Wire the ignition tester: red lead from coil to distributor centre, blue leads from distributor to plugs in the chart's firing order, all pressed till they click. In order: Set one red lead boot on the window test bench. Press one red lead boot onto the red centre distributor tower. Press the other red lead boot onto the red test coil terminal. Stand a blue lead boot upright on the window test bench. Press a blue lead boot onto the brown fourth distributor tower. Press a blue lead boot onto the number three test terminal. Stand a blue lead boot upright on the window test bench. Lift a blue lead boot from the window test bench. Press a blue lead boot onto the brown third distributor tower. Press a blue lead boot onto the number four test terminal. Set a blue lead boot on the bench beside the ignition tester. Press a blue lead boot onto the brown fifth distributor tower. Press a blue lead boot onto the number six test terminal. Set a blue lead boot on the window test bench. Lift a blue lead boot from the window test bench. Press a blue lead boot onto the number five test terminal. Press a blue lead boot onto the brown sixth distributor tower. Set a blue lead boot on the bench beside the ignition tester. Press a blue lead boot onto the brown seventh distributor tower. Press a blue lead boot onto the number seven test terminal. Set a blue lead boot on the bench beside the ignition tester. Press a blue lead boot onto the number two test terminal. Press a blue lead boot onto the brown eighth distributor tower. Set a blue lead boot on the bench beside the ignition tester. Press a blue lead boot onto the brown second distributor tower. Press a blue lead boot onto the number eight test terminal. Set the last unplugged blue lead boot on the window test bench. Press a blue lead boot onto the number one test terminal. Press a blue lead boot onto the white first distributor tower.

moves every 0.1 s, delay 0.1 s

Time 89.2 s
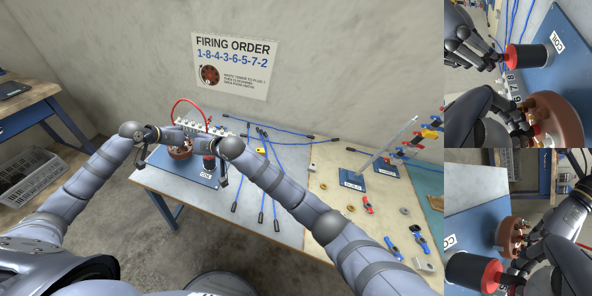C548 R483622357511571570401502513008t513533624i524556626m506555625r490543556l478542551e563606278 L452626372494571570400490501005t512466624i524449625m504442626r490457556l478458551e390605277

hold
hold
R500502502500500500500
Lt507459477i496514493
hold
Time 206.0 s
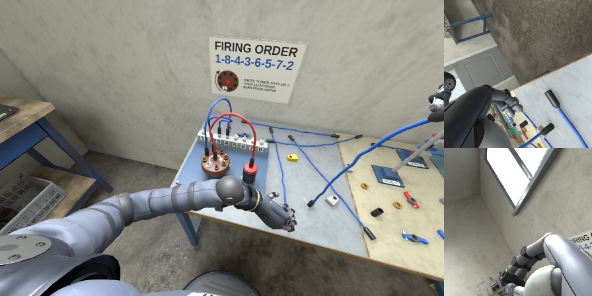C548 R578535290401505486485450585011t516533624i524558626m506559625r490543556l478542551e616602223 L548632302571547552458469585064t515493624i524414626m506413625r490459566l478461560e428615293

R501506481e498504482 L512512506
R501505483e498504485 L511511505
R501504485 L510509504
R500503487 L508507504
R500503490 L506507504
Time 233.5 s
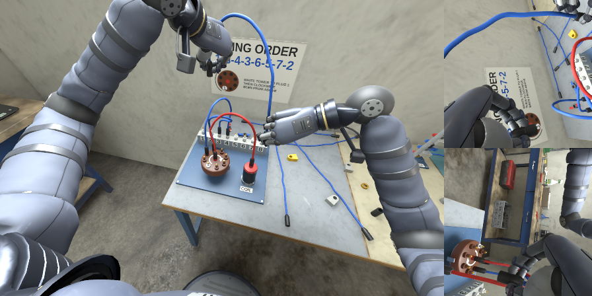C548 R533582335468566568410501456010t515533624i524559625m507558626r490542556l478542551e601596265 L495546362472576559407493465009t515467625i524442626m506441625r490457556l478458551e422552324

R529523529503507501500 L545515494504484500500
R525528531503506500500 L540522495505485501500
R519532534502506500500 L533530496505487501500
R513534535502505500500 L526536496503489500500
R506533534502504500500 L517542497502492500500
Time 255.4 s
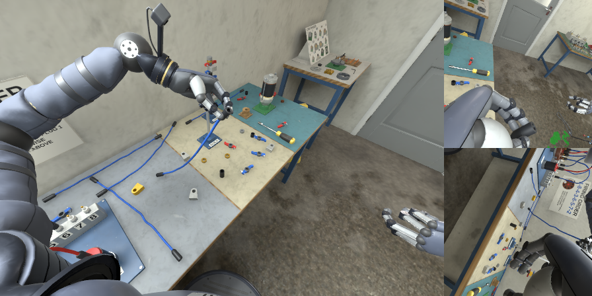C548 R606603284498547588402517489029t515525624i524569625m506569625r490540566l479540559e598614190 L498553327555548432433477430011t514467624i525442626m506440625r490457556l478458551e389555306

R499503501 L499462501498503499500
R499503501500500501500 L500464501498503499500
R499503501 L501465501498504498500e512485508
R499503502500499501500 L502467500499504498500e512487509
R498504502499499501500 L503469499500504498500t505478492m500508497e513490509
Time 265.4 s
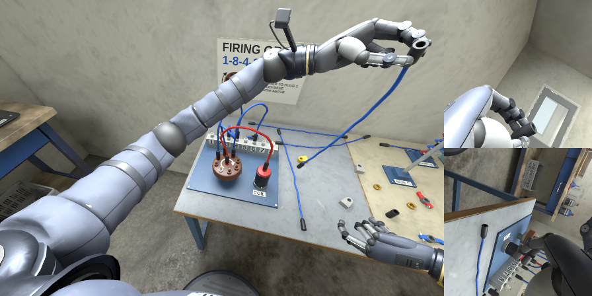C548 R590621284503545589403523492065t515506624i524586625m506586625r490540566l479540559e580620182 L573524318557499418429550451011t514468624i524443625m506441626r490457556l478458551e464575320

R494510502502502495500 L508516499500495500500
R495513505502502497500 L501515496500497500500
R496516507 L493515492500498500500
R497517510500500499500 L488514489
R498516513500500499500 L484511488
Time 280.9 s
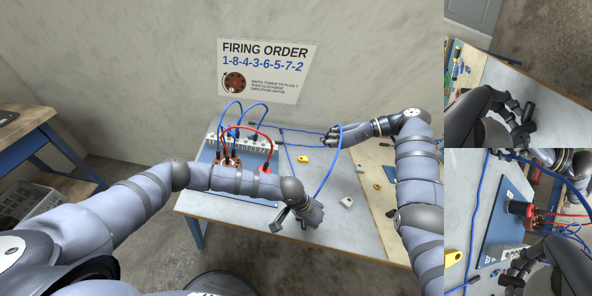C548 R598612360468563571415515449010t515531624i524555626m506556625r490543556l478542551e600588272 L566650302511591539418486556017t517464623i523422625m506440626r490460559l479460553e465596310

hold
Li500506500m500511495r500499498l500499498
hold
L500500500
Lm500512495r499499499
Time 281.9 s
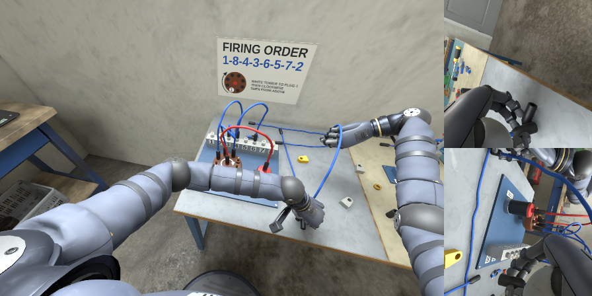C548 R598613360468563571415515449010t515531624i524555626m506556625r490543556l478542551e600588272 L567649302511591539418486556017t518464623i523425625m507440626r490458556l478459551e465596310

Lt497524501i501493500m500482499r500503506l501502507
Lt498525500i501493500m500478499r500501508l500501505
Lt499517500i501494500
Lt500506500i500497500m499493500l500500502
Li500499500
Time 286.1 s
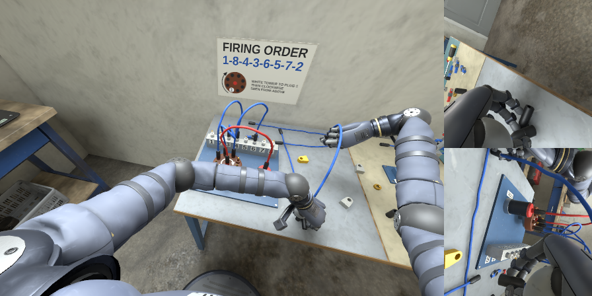C548 R598612360468563571415515449010t515531624i524555626m506556625r490543556l478542551e600588272 L567650301506594533418485556023t516469625i523420626m507441626r490459566l479461559e468595309

Lt500493498
Lt500493498i500504500r500500497l500500497
Lt500492498i500504500m499505498r500500497
Lt500492497m499506497l500499498
Lt500490497i500505500m499507497r500499497l500499498
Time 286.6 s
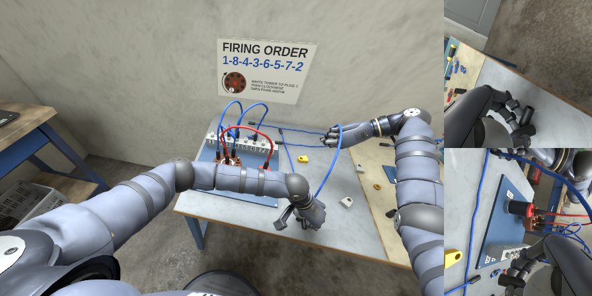C548 R598612360468563571415515449010t515531624i524555626m506556625r490543556l478542551e600588272 L567650301506594533418485556019t516466624i523422625m506441626r490460562l478460556e468595309

hold
Lt500489497i500506500m500508497r500499498l500499498
L500500500500500500500t500488496i500506499m500509496r500499498
hold
Lt500486495i500507499m499510495r500499498l500500498
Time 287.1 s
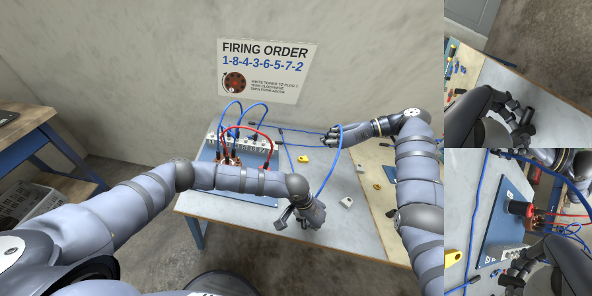C548 R598612360468563571415515449010t515531624i524555626m506556625r490543556l478542551e600588272 L567650300506594533418485556017t517465624i523424625m506441626r490458559l478459553e468595309

hold
hold
L500500500500500500500r500499498
hold
hold
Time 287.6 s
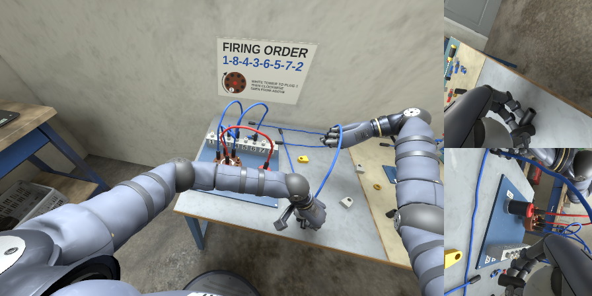C548 R598612360468563571415515449010t515531624i524555626m506556625r490543556l478542551e600588272 L567650300506594533418485556015t517464623i524426625m505441626r490457556l478459551e468595309

hold
Lt499488496m500509496
Lt498500499i499500500m501498498r500501502l501500501
Lt498517501i500494500m501484499r500502506l501502506
Lt498524501i500492500m501478499l501502507
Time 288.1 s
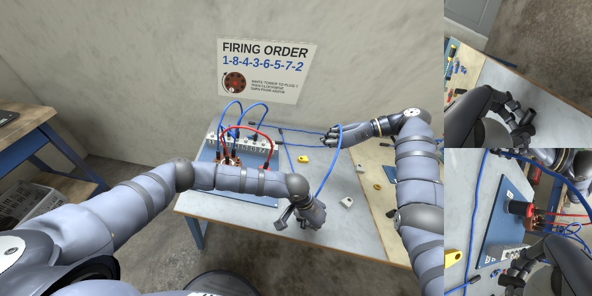C548 R598613360468563571415515449010t515531624i524555626m506556625r490543556l478542551e600588272 L567650300506594533418485556022t516468623i523424625m506437625r490458558l478459553e468595309

Lt499524501i501492501m500480501
Lt500513500i500494500m500489500r500500502l500500504
Li500498500r500500502l500500502
Li500501500m500499500
Lr500500502
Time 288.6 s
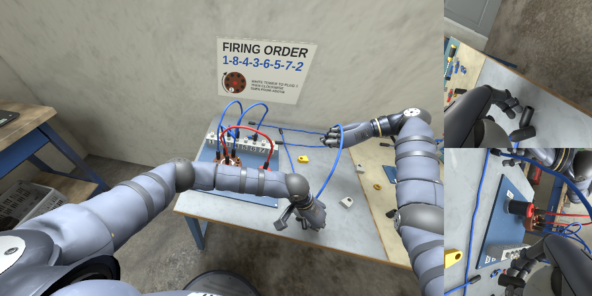C548 R598613360468563571415515449010t515531624i524555626m506556625r490543556l478542551e600588272 L567650300506594533418485556058t515490624i524416625m506417625r490459563l478461559e468595309

Lt500499500i500501500
hold
Lr500501501
hold
Lr500501501
L499499500
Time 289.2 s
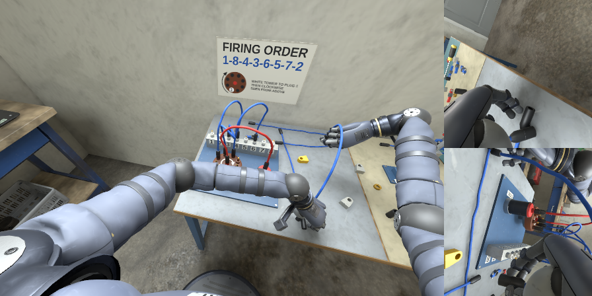C548 R598613360468563571415515449010t515531624i524555626m506556625r490543556l478542551e600588272 L567650300506594533418485556057t515489624i524417625m506417625r490460566l479461560e468595309

L497497501501500501500
L496493501
L495487499
L494481497
L494478495
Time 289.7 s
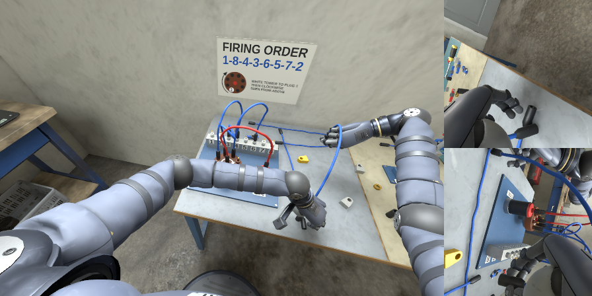C548 R598613360468563571415515449010t515531624i524555626m506556625r490543556l478542551e600588272 L565644300505594534419484556057t515489624i524417625m506417625r490460566l479461560e466593311

L494479496
L495482497
L497488498
L499495499
hold
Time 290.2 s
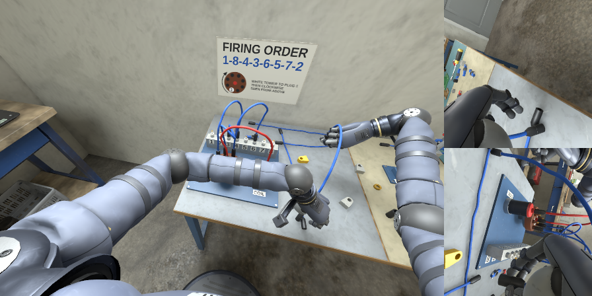C548 R598613360468563571415515449010t515531624i524555626m506556625r490543556l478542551e600588272 L563637298505594534419484556057t515489624i524417625m506417625r490460566l479461560e465591313

hold
L502508499500499499500t500495500i500505500m500505500
L504518498
L505526500500500498500t500495500i500505500m500505500
L507528504501500498500t500496500i500505500m500505500
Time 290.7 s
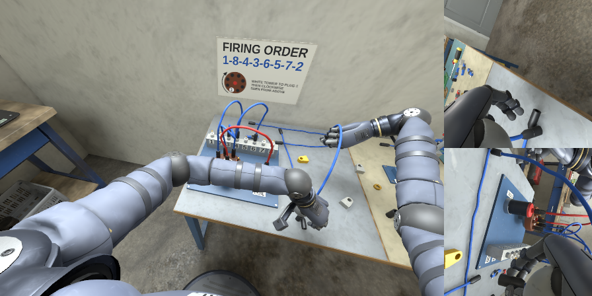C548 R598613360468563571415515449010t515531624i524555626m506556625r490543556l478542551e600588272 L564643298506594534418486555048t516485624i524422625m506422625r490460566l479461560e465594311

L506522506t499496500i500505500m500505500
L504514506t499496500i500505500m500505500
L501507504t500496500i500505500m500505500
Lt500496500i500499500m500505500
Lt500496500i500499500m500505500
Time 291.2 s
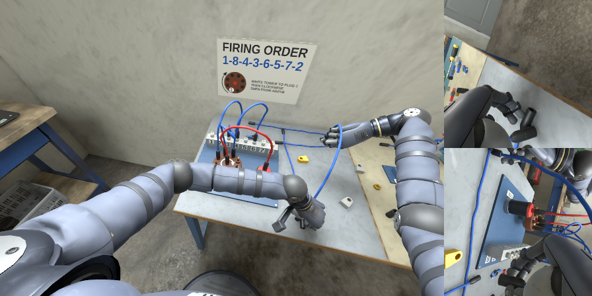C548 R598613360468563571415515449010t515531624i524555626m506556625r490543556l478542551e600588272 L567650300507594534418486555035t515478624i524426625m506430625r490460566l479461560e467596309

Lt500496500m500505500
L499501501t500496500m500505500
Lt500496500m500505500
Lt500496500m500505500
Lt500496500m500505500
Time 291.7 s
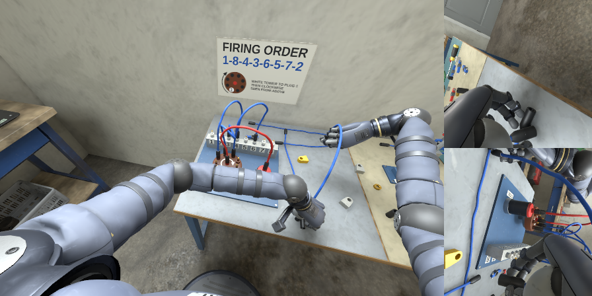C548 R598613360468563571415515449010t515531624i524555626m506556625r490543556l478542551e600588272 L567650300507594534418486555027t515473624i523425625m506437625r490460566l479461560e466596309

Lt500496500m500505500
Lt500496500m500505500
Lt500496500m500505500
Lt500501500m500501500
Lt500494498i500504500m500504498r500500499l500500499
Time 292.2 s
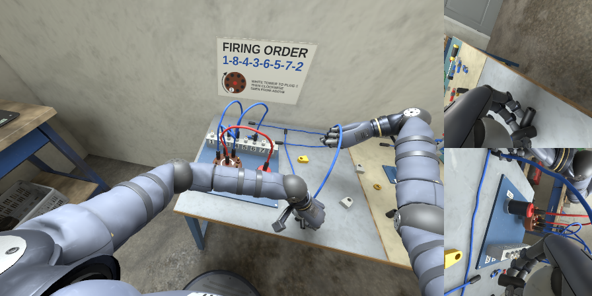C548 R598613360468563571415515449010t515531624i524555626m506556625r490543556l478542551e600588272 L567650300507594534418486555021t515470625i523425625m506442626r490460566l479461560e466596309

Lt501487496i500507499m500507496r500500497l501500497
Lt501482494i499509498m499509495
Lr500500497
Li499507499r500500497l501500498
Lm500508496l500500498
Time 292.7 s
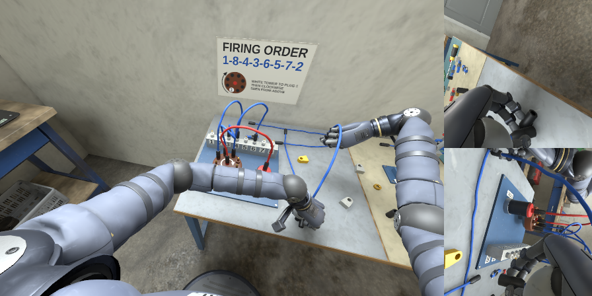C548 R598612360468563571415515449010t515531624i524555626m506556625r490543556l478542551e600588272 L566650300507594534418486555015t517467623i523429625m505443625r490460562l479461556e467596309

Lr500500497l500500498
Lr500500497l500500498
Lt500486496
Lt499494498i500502499m500500498r499500500l501500500
Lt498510501i500494500m500486500r500500502l500500503
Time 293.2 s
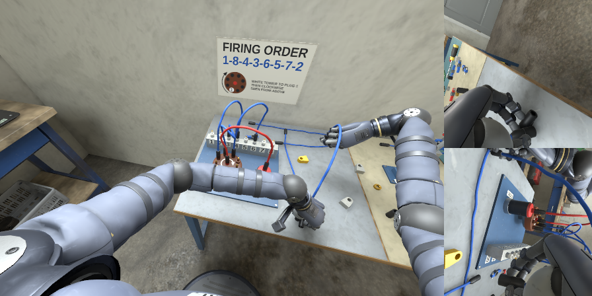C548 R598612360468563571415515449010t515531624i524555626m506556625r490543556l478542551e600588272 L566650300507594534418486555016t517467624i523429625m506442625r490460559l479461554e466596309

Lt498521501i501489501m500481500r499499505
Lt499523501i501488501m500477501
Lt500516500i501491500m500484500r500500504l500500502
Lt500506500m500492500r500500502l500500502
Li499500500m500498500r500500502
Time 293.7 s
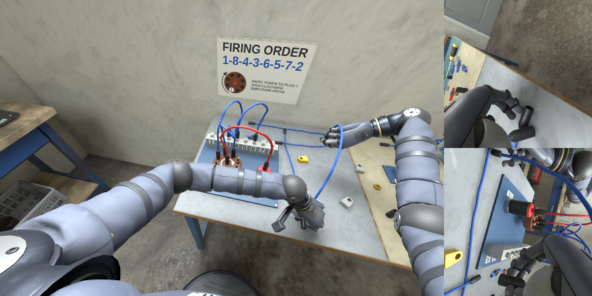C548 R598613360468563571415515449010t515531624i524555626m506556625r490543556l478542551e600588272 L566650301507594535418486555058t515490624i524415625m506416625r490460565l478461558e466596309

Li500502500l500500502
Li500502500m500501500r500500501
hold
hold
hold
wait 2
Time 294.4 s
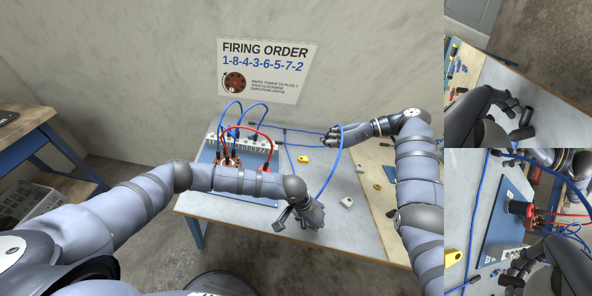C548 R598613360468563571415515449010t515531624i524555626m506556625r490543556l478542551e600588272 L566650301507594535418486555057t515489625i524417625m506417625r490460566l478461560e466596309

L499496499
L498492498
L496487498
L494482497
L493478496
L493478495
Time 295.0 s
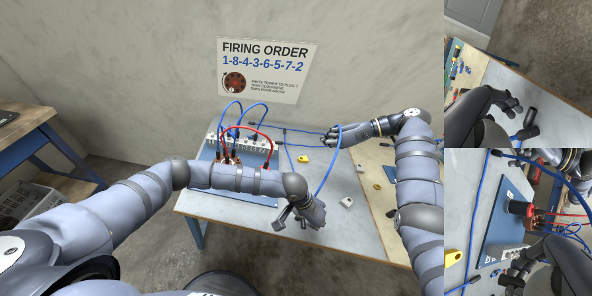C548 R598613360468563571415515449010t515531624i524555626m506556625r490543556l478542551e600588272 L564642299507593535418486555057t515489625i524417625m506417625r490460566l478461560e464594311

L495481496
L496486497
L498493499
hold
L500500500
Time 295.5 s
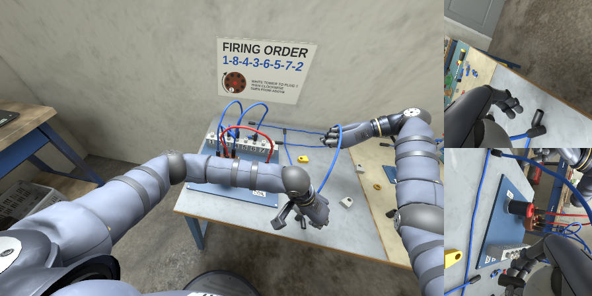C548 R598613360468563571415515449010t515531624i524555626m506556625r490543556l478542551e600588272 L562636298507594535418486555057t515489625i524417625m506417625r490460566l478461560e463592313

hold
L500501499t500496500i500505500m500504500
L502509499m500505500
L504518499t500496500i500505500m500505500
L506526501499500499500t500496500i500505500m500505500
L507529505t500496500i500505500m500505500
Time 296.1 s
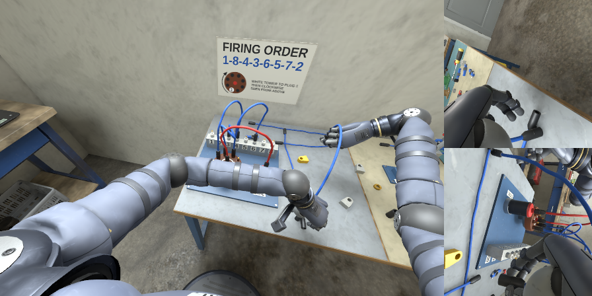C548 R598613360468563571415515449010t515531624i524555626m506556625r490543556l478542551e600588272 L564643298507594534418487555047t515485625i524423625m506423626r490460566l478461560e464595311

L505523507t500496500i500505500m500505500
L503513507t500495500i500505500m500505500
L501507504t500495500i500505500m500505500
Lt500495500m500505500
Lt500495500i500499500m500505500
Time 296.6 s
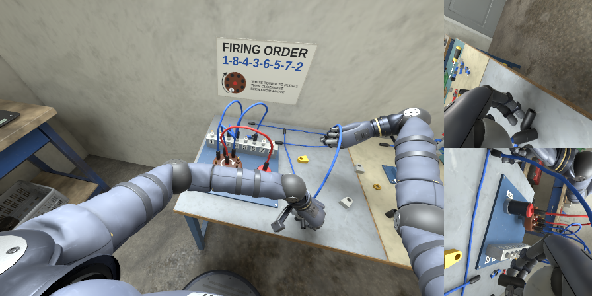C548 R598612360468563571415515449010t515531624i524555626m506556625r490543556l478542551e600588272 L567649300509594533418488555033t515478625i524428625m506431626r490460566l478461560e466597309

Lt500495500m500505500
Lt500495500m500505500
Lt500495500i501500500m500506500
L497503502t500494500i500501500m500506500
Lt500495500i500501500m500506500
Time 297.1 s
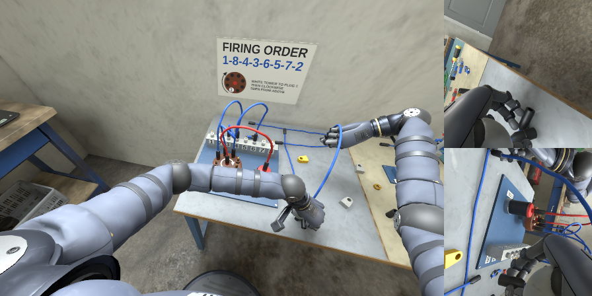C548 R598613360468563571415515449010t515531624i524555626m506556625r490543556l478542551e600588272 L566650300509594533417488555024t515471625i524423625m506439626r490460566l478461560e465597309

Lt500495500i500501500m500506500
Lt500499500i500501500m500503500
Lt500493498i500504500m500503498l501500499
Lt501487495i500507499m500506496r500500497l501500497
Lt501482493i499510498m500508495
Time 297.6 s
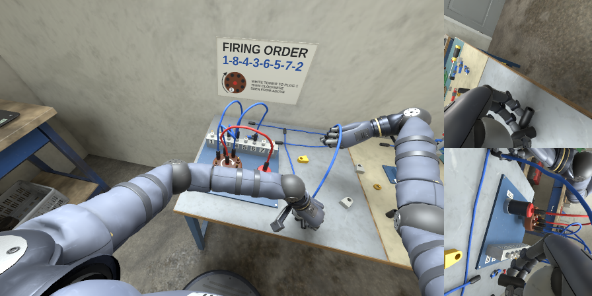C548 R598613360468563571415515449010t515531624i524555626m506556625r490543556l478542551e600588272 L566650300508594533417488555019t516467624i523423625m506442626r490460565l479461559e465597309

Lt500484495r500500497
Lt500486495i500506499r500500497l501500498
Ll501499498
Lr500500497l501499498
Lr500500497l500500498
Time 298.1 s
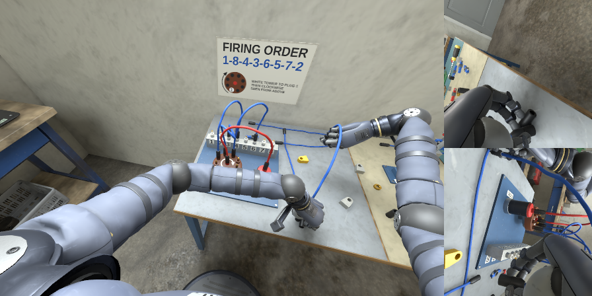C548 R598612360468563571415515449010t515531624i524555626m506556625r490543556l478542551e600588272 L566650300508594534417487555015t518464623i523427624m507441626r490460561l479460555e465597309

hold
Lr500499497l500500498
Lr500500498
Lt498496498i500502500m499502498r500500501l500500501
Lt497513501i500495501m500487500r500500504l501502503
Lt497524501i500491501m500478500r500500504l500501505
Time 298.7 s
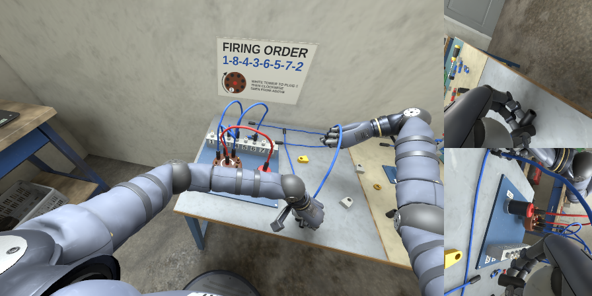C548 R598613360468563571415515449010t515531624i524555626m506556625r490543556l478542551e600588272 L566650300508594534417487555018t517466623i524426625m506438625r490460560l479461554e465597309

Lt498525501i500490501m500478500r499499505
Lt500516500i500493500m500484500l500500503
L500500500t500506500i500496500m500494500r500499503
Li500499500m500499500r500500502l500500502
Li500501500m500501500
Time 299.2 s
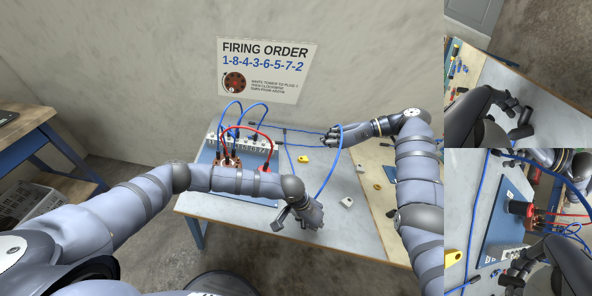C548 R598613360468563571415515449010t515531624i524555626m506556625r490543556l478542551e600588272 L566650301508594534418487555059t515490624i523415626m506416625r490459565l479461559e465597309

Li500502500r500501501
hold
hold
L500499500
L499496499
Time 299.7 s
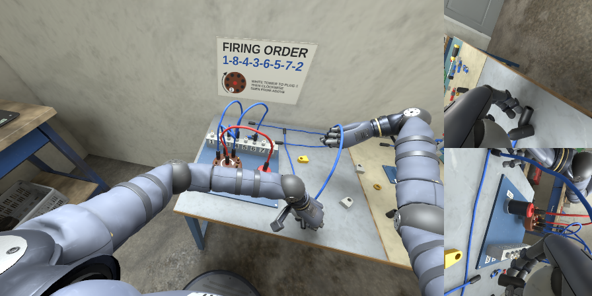C548 R598613360468563571415515449010t515531624i524555626m506556625r490543556l478542551e600588272 L566650301508594534418487555057t515490624i523417626m506417625r490460566l478461560e465597309

L498492498
L496487498e497492506
L494482497
L493479496
L493478496
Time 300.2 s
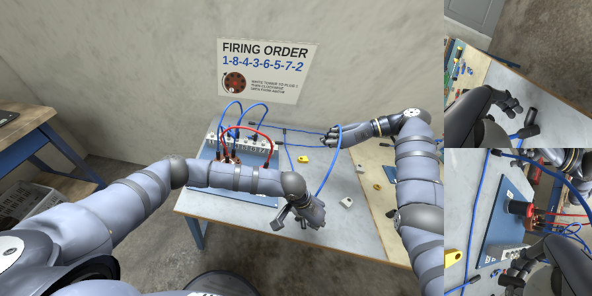C548 R598613360468563571415515449010t515531624i524555626m506556625r490543556l478542551e600588272 L563641299508594534418487555057t515490624i523417626m506417625r490460566l478461560e463594312

L494481496
L496486497
L498493499
hold
L500500500
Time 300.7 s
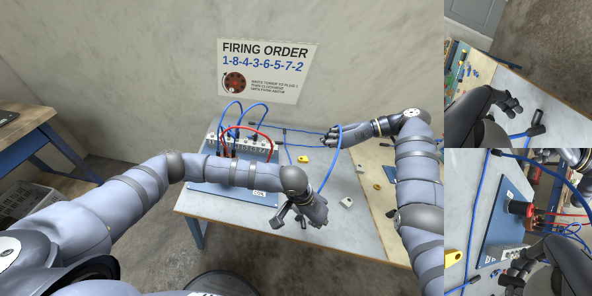C548 R598613360468563571415515449010t515531624i524555626m506556625r490543556l478542551e600588272 L562636298508594534418487555057t515490624i523417626m506417625r490460566l478461560e462592313

hold
L499500499
R499498499 L498498496
R499495497 L495496491
R498493495 L492493485
R497490494 L490491481
R496486492 L489489478
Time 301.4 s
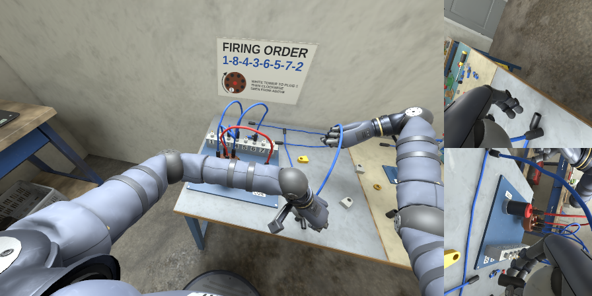C548 R597611359468563571415515449010t515531624i524555626m506556625r490543556l478542551e600590271 L559634293508594534417487555057t515490624i523417626m506417625r490460566l478461560e461592313

R495482490501499500500e507504491 L488488476
R494478488502499499500e513502487 L488487477
R493475486502500499500e516500484 L490488481
R492470484502500499500e514499486 L493489485
R491468484503500499500e513498487 L495491489
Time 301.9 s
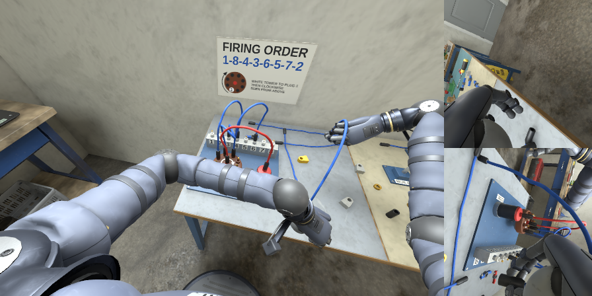C548 R594599353469562572416518449010t515531624i524555626m506556625r490543556l478542551e606591264 L553628282508594534417487555057t515490624i523417626m506417625r490460566l478461560e460592314

R492466485503500499500e514494488 L498491492
R493464486503499499500e512491493 L501491494
R494463488503499499500e510488497 L506491495
R496464491e512482498 L509491496
R502469494501501500500e511482499 L512492498500501500500
